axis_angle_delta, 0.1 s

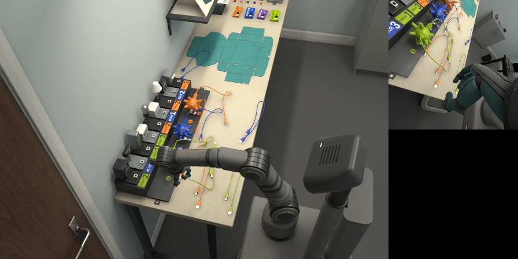R 447 -18 209, 0 31 -95, -37 -88 -29, 16, tips 14 20 90, 14 59 91, 5 36 62. Base. Camera 91 718 1491, 23 -60 -77, -96 -28 -7

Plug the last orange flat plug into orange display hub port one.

position: -2.1 -1.4 -4.3; rotation: 0.00 0.32 -0.95 26.9; gripper: 1.5; thumb: 0.0 0.0 0.0; index: 0.0 0.0 0.0; middle: 0.0 0.0 0.0
base: 0.0 0.0 0.0
